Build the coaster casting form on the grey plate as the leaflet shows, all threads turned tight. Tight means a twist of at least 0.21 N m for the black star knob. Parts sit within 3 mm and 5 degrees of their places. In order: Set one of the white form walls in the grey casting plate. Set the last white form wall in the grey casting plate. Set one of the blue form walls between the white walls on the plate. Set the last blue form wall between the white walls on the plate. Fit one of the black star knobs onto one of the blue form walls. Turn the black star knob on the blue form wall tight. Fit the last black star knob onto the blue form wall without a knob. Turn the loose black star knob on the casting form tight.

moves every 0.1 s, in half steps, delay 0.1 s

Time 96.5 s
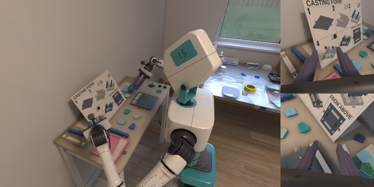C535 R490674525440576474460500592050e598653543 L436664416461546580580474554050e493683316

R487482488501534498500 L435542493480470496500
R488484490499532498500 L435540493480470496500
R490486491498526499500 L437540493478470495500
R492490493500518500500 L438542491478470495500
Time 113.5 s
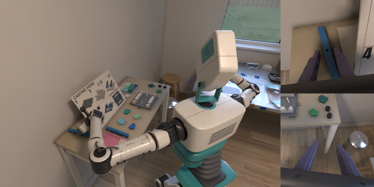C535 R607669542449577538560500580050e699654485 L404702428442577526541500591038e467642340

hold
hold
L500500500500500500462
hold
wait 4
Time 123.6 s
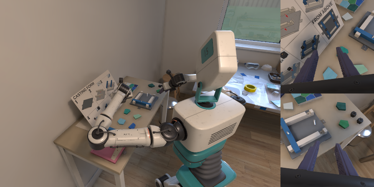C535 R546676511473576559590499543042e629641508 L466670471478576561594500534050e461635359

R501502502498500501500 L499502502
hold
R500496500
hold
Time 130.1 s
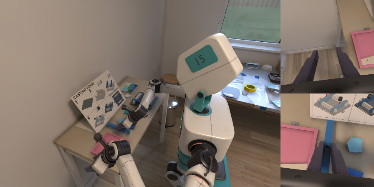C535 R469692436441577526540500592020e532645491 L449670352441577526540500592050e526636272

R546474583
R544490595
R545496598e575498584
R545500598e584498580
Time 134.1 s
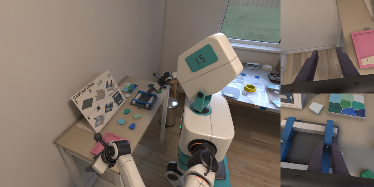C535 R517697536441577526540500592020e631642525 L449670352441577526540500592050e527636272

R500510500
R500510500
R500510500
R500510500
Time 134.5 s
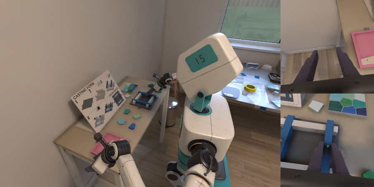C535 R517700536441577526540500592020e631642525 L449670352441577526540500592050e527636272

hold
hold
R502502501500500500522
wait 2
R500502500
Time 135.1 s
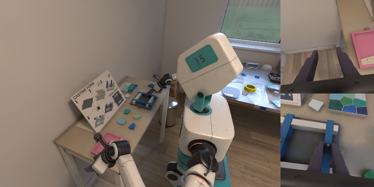C535 R517701536441577526540500592020e631642525 L449670352441577526540500592050e527636272

hold
hold
R501496498500500500514
R507478498
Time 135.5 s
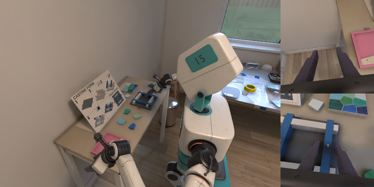C535 R517701536441577526540500592052e631642525 L449670352441577526540500592050e527636272

R513456498500498500500
R522442503499482496500
R528442511497466489500
R529460521496450484500e505506497
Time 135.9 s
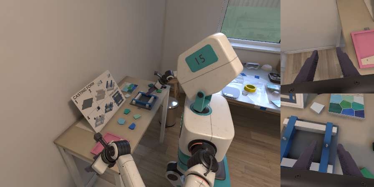C535 R521691537441578520532499595056e636641522 L449670352441577526540500592050e527636272

R529484530497438482500e488510507
R527498533500432481500
R531502537502428480500
R532504539504428480500
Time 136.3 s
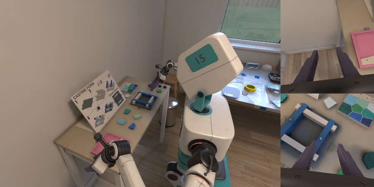C535 R527687544450586493486500599056e630642525 L449670352441577526540500592050e527635272

R533504543508428481500
R534504546512428481500
R535504548514428481500
R535504550517428484500
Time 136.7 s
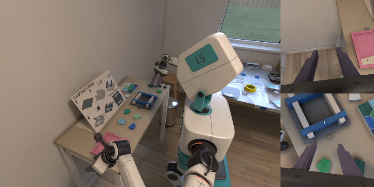C535 R534688553471593476436500577056e614642530 L449670352441577526540500592050e527636272

R534504554519428487500
R533504556522428488500
R532504558524428491500
R532502558523428494500
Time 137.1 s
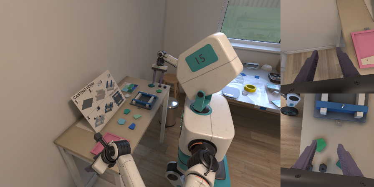C535 R541688564492597479405499532056e601642531 L449670352441577526540500592050e527636272

R530502559524428497500
R528508559525430499500
R525516556522432503500
R520528544516448503500
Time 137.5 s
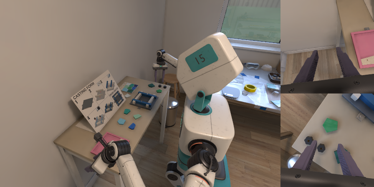C535 R548690576500600494402499479056e601642531 L449670352441577526540500592050e527636272

R511538526510470501500
R503530511506486502500
R501512502502496501500
hold
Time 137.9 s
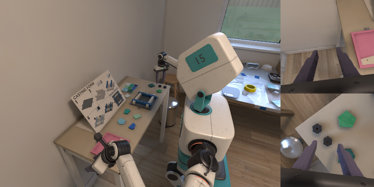C535 R550696582500600500409500459056e604643531 L449670352441577526540500592050e527636272

hold
R499502498500490500482
R499508496500482500500
R499526498500484500500
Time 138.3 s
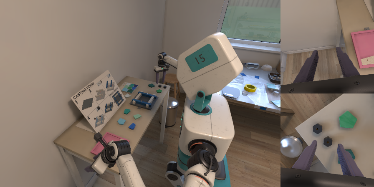C535 R550696581500600500411500454056e605643531 L449670352441577526540500592050e527635272

R499542498500492500500
R500542500
R502534501
R500518500
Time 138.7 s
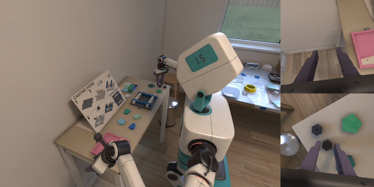C535 R549704581500600500414500449038e606644531 L449670352441577526540500592050e527635272

R500506500
hold
R500500500500498500462
hold
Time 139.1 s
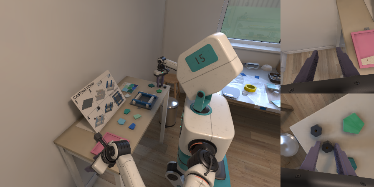C535 R550706581500600500414500449038e606645531 L449670352441577526540500592050e527635272

hold
hold
hold
hold
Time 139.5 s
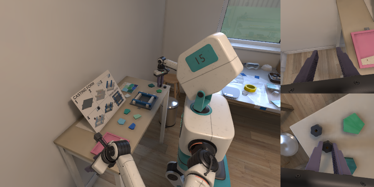C535 R549706581500600500414500449024e606645531 L449670352441577526540500592050e527635272

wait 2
R500474500
R499448498
R490430486500502500500
R477428472500504500500
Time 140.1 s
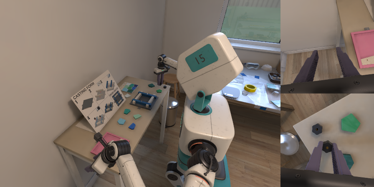C535 R549696579500600500414500449024e605643531 L449670352441577526540500592050e527635272

R459444450500506500500e487486500 Le499500502
R443468432500508500500
R437486424500508500500
R436496422498508499500
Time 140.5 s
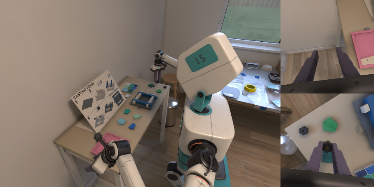C535 R538688566500600501411500454024e602641531 L449670352441577526540500592050e527636272

R434500421498508501500
R436502422498510501500
R437504424498510499500
R441508427500508500500
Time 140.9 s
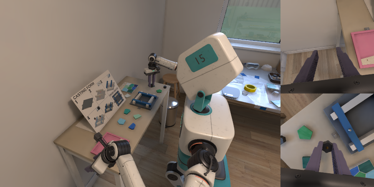C535 R524688549500600500408500460024e594642531 L449670352441577525540500592050e527636272

R454518444499506502500
R469522463
R486516483e492498498
R495506494e500496500
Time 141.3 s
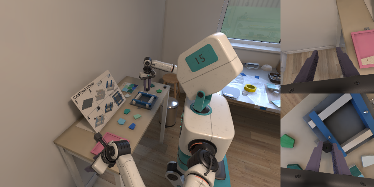C535 R516692540500600500407500463024e589642531 L449670352441577526540500592050e527636272

Re500496500
hold
hold
hold
R501500496
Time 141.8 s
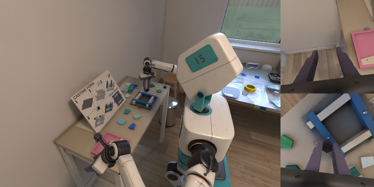C535 R516692540499600500407500463024e589642531 L449670352441577526540500592050e527636272

R502500492
R503500490
R505502491
R505502491499502498500
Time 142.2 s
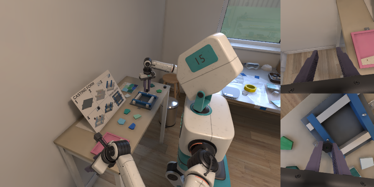C535 R517692538499600500407499463024e590642531 L449670352441577526540500592050e527636272

R503502490
R502504492
R502506494
R501510498
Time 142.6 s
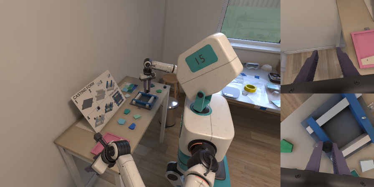C535 R518693536500600500407500464024e591642531 L449670352441577526540500592050e526636272

R500512500
R500510500
R500510500
R502510501
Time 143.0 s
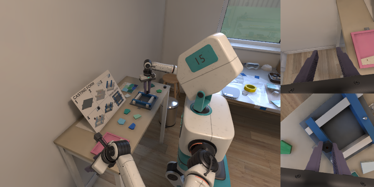C535 R518695536500600500407500464024e591643531 L449670352441577526540500592050e527636272

R502510501
R499506502
hold
hold
R499506502502542501500
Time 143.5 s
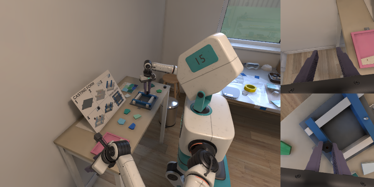C535 R518696536500600499407500464024e591643531 L449670352441577526540500592050e527636272

R499506502502586501500
R499504502500602500500
R499504502500604500500
R499504502502606501500
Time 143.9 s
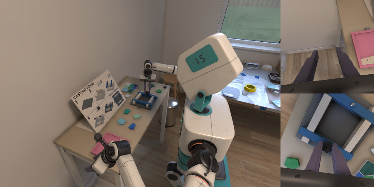C535 R518696536500600499403500523024e591644531 L449670352441577526540500592050e527636272

R499504502500606500500
R498504501500604500500
R498502501501604498500e499496502
R498502501500604500500
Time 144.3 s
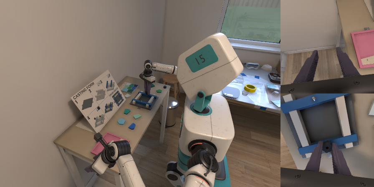C535 R518696536500600499447500585024e592644531 L449670352441577526540500592050e527635272

R498502501501600498500
R498502501501576498500
R498502501500550500500
R498502501500538500500
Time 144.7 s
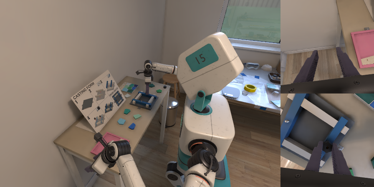C535 R518696536500600500508500600024e592644531 L449670352441577526540500592050e527635272

R498502501500536500500
R497500503500534500500
R497500503500534500500
R497500503500536500500
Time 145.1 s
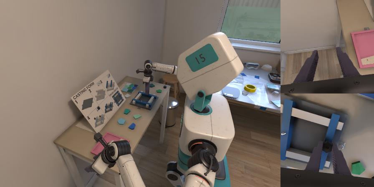C535 R518696536500600500533500594024e592644531 L449670352441577526540500592050e527635272

R497500503500536500500
R497500503500534500500
R497500503500534500500
R497500503500536500500
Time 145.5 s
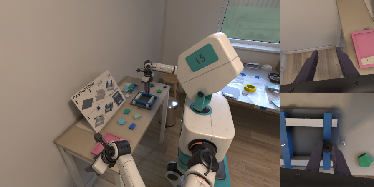C535 R518696536500600500556500583024e592644531 L449670352441577526540500592050e527635272

R497500503500542500500
R497500503500564500500e500492500 Le499500502
R499500504500590500500
R499500504500602500500
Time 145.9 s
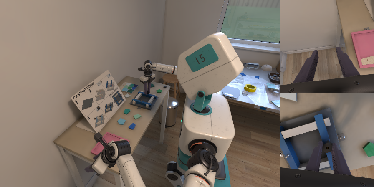C535 R518696536500600500585500553024e592643531 L449670352441577526540500592050e527635272

R499502504500604500500
R499502504500604500500
R499502504500606500500
R499502504500606500500
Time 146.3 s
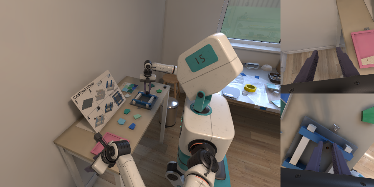C535 R518696536500600500598500478024e591644531 L449670352441577526540500592050e527635272

R499502504500604500500
R499502504502604501500
R499502504502598501513
R499502504500564500500e502494501
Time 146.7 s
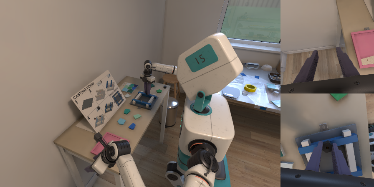C535 R518696536500600500555500416024e591644531 L449670352441577526540500592050e527635272

R499502504502526501500
hold
R499502502500502500500
R500500500
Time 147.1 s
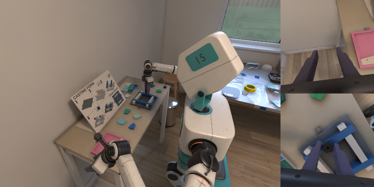C535 R518696537500600500537500407037e591643531 L449670352441577526540500592050e527635272

hold
hold
hold
R500500500500454500500
R500500500500408500500
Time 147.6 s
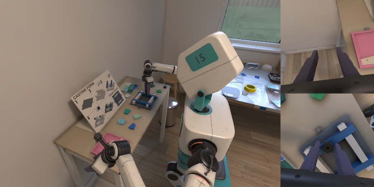C535 R518696537500600500541500409037e592643531 L449670352441577526540500592050e527635272

R500500500500390500500
R500500500500390500500
R500498500500390500500
R500498500500390500500
